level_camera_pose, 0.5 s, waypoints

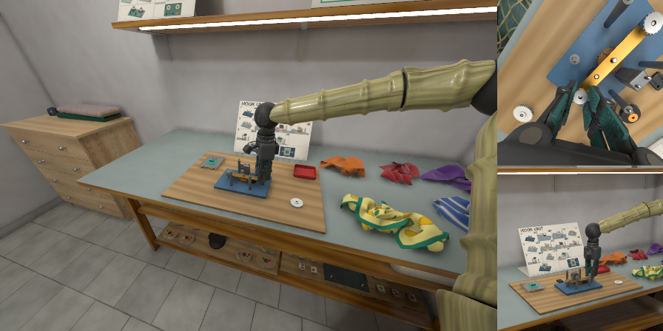R 58 385 542, -1 100 0, -15 0 99, 23. Base. Head -7 32. Camera 467, 0 54 84, 100 0 0
R514596385499600500485500599023 B500500500 E500500

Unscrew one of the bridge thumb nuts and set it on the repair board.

R515596385500600499406500534017
